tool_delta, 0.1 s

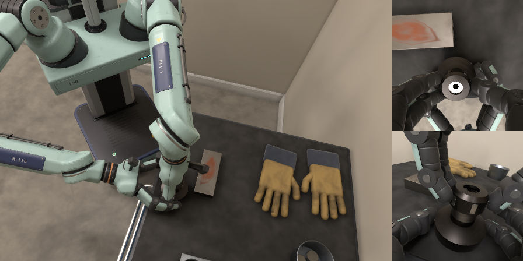R -6 795 296, 95 30 -5, -1 -15 -99, 82, tips 0 -43 176, 15 68 178, -15 53 179. L -5 743 287, 0 100 0, -21 0 -98, 41, tips 0 31 176, 15 -32 178, -15 -32 177. Camera 816, 7 85 53, 100 -8 0

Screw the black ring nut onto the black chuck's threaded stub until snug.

R501500500500500500485t500513498i500500501m500480498 L499499501500500544485t500491498i500508498m500507498
